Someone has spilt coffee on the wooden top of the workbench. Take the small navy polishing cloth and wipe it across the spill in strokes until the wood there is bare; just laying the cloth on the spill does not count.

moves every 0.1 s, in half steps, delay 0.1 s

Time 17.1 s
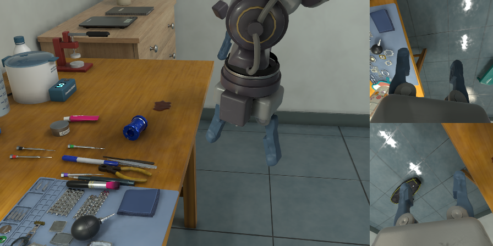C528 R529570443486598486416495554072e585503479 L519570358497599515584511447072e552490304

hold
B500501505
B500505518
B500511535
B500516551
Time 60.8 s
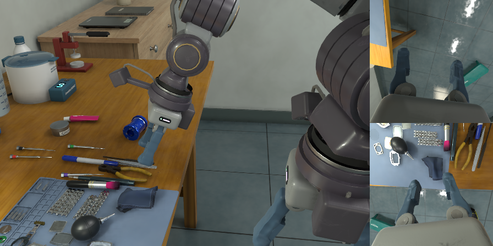C528 R482586384458591497491500600038e532509429 L528570313492599513597511479072e578490274

hold
hold
hold
hold
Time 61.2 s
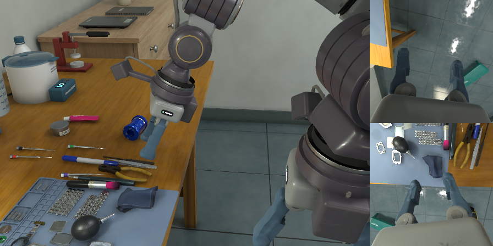C528 R483584384459591497491500600038e533508429 L528570313492599513597511479072e579490274

hold
hold
hold
hold
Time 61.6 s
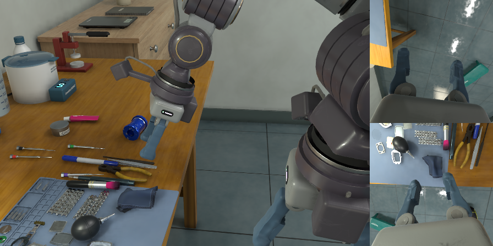C528 R483585384459591497491499600038e533508429 L528570313492599513597511479072e578490274

hold
hold
hold
hold
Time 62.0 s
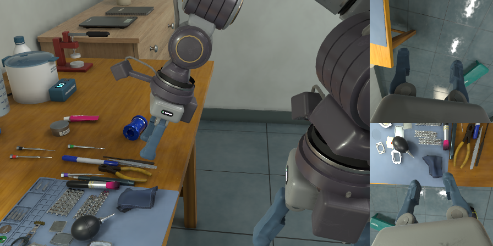C528 R483585384459591497491499600038e533508429 L528570313492599513597511479072e578490274

hold
hold
hold
hold
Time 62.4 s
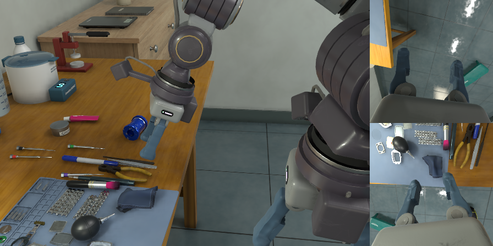C528 R483585384459591497491499600038e533508429 L528570313492599513597511479072e578490274

done
